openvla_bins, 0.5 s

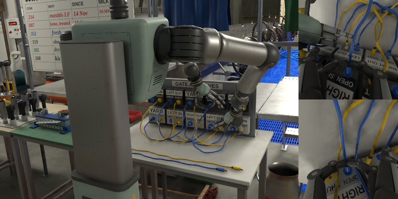R 423 172 1617, -1 70 71, -85 -38 37, 0, tips 0 -14 130, 23 88 140, 0 3 133, -23 88 140. L 319 44 1642, 45 84 30, -80 23 55, 0, tips 0 11 130, 23 -78 145, 0 -6 132, -23 -78 145. Base. Camera 668, -6 -96 -27

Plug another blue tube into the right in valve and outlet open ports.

132 124 133 128 128 128 0 128 128 128 128 128 128 128 128 128 128 128 128 131 125 136 128 128 128 0 128 128 128 128 128 128 128 128 128 128 128 128 128 128 128
